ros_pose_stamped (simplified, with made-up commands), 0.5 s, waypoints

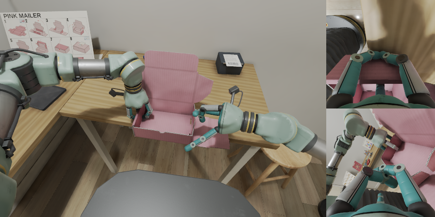R 444 -29 950, 25 95 -17, -3 -17 -98, 87, tips 0 28 102, -11 -7 121, -98 57 127. L 510 168 817, 0 -2 -100, 89 46 -1, 3, tips 0 4 145, 6 -4 142, -15 -10 144. Base. Head 8 48. Camera 103 10 1339, 66 9 -75, 14 -99 0
right_pose: {position: {x: 0.4437, y: -0.0293, z: 0.9504}, orientation: {x: -0.761, y: 0.091, z: -0.089, w: 0.636}}
right_gripper: {position: 0.0872}
right_thumb: {thumb_x: 0.0000, thumb_y: 0.0282, thumb_z: 0.1018}
right_index: {index_x: -0.0114, index_y: -0.0067, index_z: 0.1214}
right_middle: {middle_x: -0.0982, middle_y: 0.0566, middle_z: 0.1265}
left_pose: {position: {x: 0.5099, y: 0.1684, z: 0.8166}, orientation: {x: 0.522, y: 0.853, z: -0.009, w: 0.003}}
left_gripper: {position: 0.0034}
left_thumb: {thumb_x: 0.0000, thumb_y: 0.0044, thumb_z: 0.1448}
left_index: {index_x: 0.0055, index_y: -0.0043, index_z: 0.1420}
left_middle: {middle_x: -0.0147, middle_y: -0.0098, middle_z: 0.1435}
base: {forward: 0.0000, left: 0.0000, turn_left: 0.000}
head: {pan: 0.140, tilt: 0.840}

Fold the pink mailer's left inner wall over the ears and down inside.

right_pose: {position: {x: 0.4574, y: -0.0290, z: 0.9574}, orientation: {x: -0.800, y: 0.268, z: -0.050, w: 0.534}}
right_gripper: {position: 0.0880}
right_thumb: {thumb_x: 0.0000, thumb_y: 0.0280, thumb_z: 0.1016}
right_index: {index_x: -0.0134, index_y: -0.0074, index_z: 0.1193}
right_middle: {middle_x: -0.0981, middle_y: 0.0564, middle_z: 0.1267}
left_pose: {position: {x: 0.5202, y: 0.1690, z: 0.8164}, orientation: {x: 0.533, y: 0.846, z: -0.007, w: 0.005}}
left_gripper: {position: 0.0000}
left_thumb: {thumb_x: 0.0000, thumb_y: -0.0104, thumb_z: 0.1349}
left_index: {index_x: -0.0077, index_y: 0.0041, index_z: 0.1325}
left_middle: {middle_x: 0.0002, middle_y: 0.0005, middle_z: 0.1344}
